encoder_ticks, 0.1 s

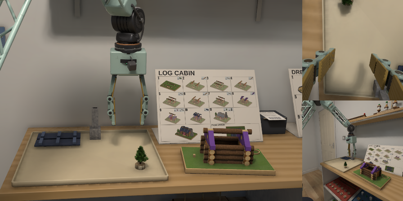R joints 36 30 105 1 43 -32, 632 -433 952, 5 -2 -100, 8 100 -2, 85. Torso joints 18. Base. Camera -665 -278 1355, 95 -17 -25, -17 -98 3
2458,2385,3244,2059,2532,1682,85,18,0,0,2048

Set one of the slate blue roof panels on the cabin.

2415,2377,3271,2079,2510,1699,53,18,0,0,2048
